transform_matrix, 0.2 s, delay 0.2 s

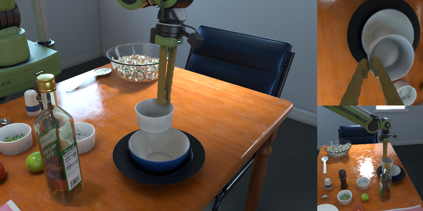R 838 15 156, 2 -15 -99, 15 -98 15, 4. Camera 1268 -532 523, -55 68 -49, 77 63 0
matrix: 0.988 0.153 0.018 0.838 0.154 -0.977 -0.150 0.015 -0.005 0.151 -0.989 0.156; gripper: 0.004

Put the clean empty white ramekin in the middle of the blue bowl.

matrix: 0.988 0.153 0.028 0.870 0.155 -0.975 -0.157 -0.005 0.003 0.159 -0.987 0.139; gripper: 0.000
